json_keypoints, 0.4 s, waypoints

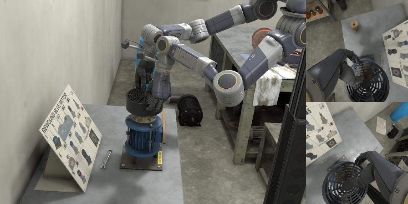R 589 4 307, -5 44 -90, 25 -86 -44, 50, tips 15 14 124, 23 79 125, 6 80 125, -9 40 66, -21 39 60. L 555 112 304, 36 -45 -82, 25 -80 55, 50, tips 15 -14 124, 24 -79 125, 6 -80 125, -10 -40 66, -22 -39 60. Base. Camera 549 1370 898, -1 -90 -43, -100 -2 5
{"right": {"points": [595.4, -48.8, 414.9, 580.0, 34.6, 323.0, 597.7, -26.1, 292.0], "thumb": [15.3, 14.2, 124.4], "index": [23.4, 79.2, 125.3], "middle": [6.3, 79.9, 125.1], "ring": [-9.5, 40.4, 66.0], "little": [-21.1, 38.9, 59.5]}, "left": {"points": [511.2, 165.3, 402.6, 563.7, 83.8, 323.6, 545.9, 139.7, 285.2], "thumb": [14.9, -14.3, 123.9], "index": [24.0, -79.3, 124.9], "middle": [6.1, -79.5, 125.0], "ring": [-9.7, -40.4, 66.2], "little": [-21.5, -39.4, 59.6]}, "base": [0.0, 0.0, 0.000]}

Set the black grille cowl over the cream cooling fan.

{"right": {"points": [593.7, -43.4, 392.7, 579.7, 35.3, 299.2, 593.7, -11.3, 273.9], "thumb": [15.4, 14.2, 124.4], "index": [23.1, 77.1, 126.1], "middle": [5.7, 63.6, 121.2], "ring": [-9.6, 40.6, 66.0], "little": [-21.2, 39.0, 59.9]}, "left": {"points": [511.2, 160.5, 384.5, 562.2, 83.3, 303.2, 548.8, 126.8, 272.2], "thumb": [15.0, -14.3, 123.9], "index": [24.0, -79.2, 124.9], "middle": [5.9, -63.2, 121.5], "ring": [-9.7, -40.4, 66.3], "little": [-21.3, -39.4, 59.7]}, "base": [0.7, 0.3, 0.000]}
